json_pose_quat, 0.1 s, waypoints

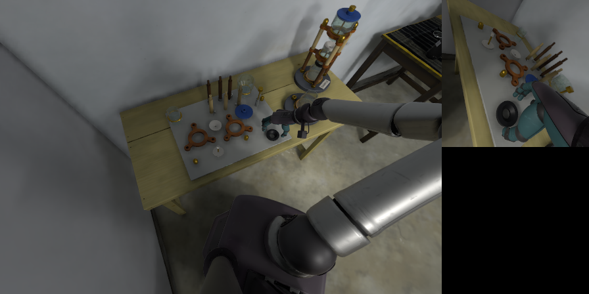R 490 110 48, 1 0 -100, 10 100 0, 69, tips 15 5 124, 24 89 125, 6 88 125, -10 40 66, -21 39 60. Camera 1 176 749, 42 16 -89, 36 -93 0
{"arm": {"position": [0.490, 0.110, 0.048], "rotation": [0.004, 0.048, 0.999, -0.001], "gripper": 0.069, "thumb": [0.015, 0.005, 0.124], "index": [0.024, 0.089, 0.125], "middle": [0.006, 0.088, 0.125], "ring": [-0.010, 0.040, 0.066], "little": [-0.021, 0.039, 0.060]}}

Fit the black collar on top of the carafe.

{"arm": {"position": [0.490, 0.108, 0.042], "thumb": [0.015, 0.004, 0.124]}}
